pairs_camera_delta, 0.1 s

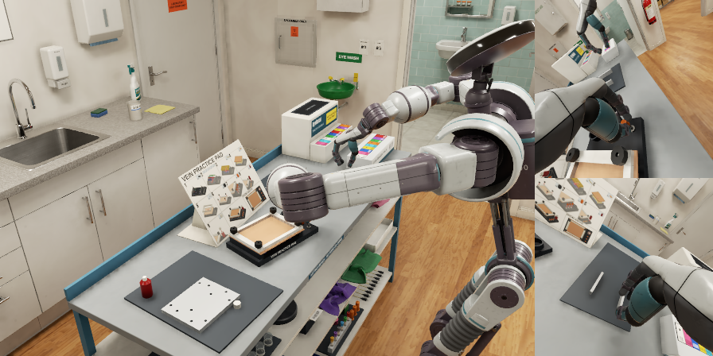R 337 -69 2068, 2 90 43, -83 -23 51, 24, tips 21 35 153, 30 80 155, 6 80 154. L 159 150 1836, 5 87 50, -43 47 -77, 5, tips 21 -45 153, 34 -69 154, 9 -71 155. Base. Camera 1023, -3 -90 -44

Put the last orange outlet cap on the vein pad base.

R: position x=+0 y=+0 z=+0 grip=+1 thumb thumb_x=+0 thumb_y=-1 thumb_z=+0 index index_x=+0 index_y=+0 index_z=+0 middle middle_x=+0 middle_y=-1 middle_z=+0 | L: position x=+0 y=+1 z=+0 rotation rx=-0.1 ry=+0.3 rz=+0.1 grip=-5 thumb thumb_x=+0 thumb_y=-10 thumb_z=-3 index index_x=-1 index_y=+5 index_z=-2 middle middle_x=-1 middle_y=+5 middle_z=-2 | base forward=+0 left=+0 turn_left=+0.0
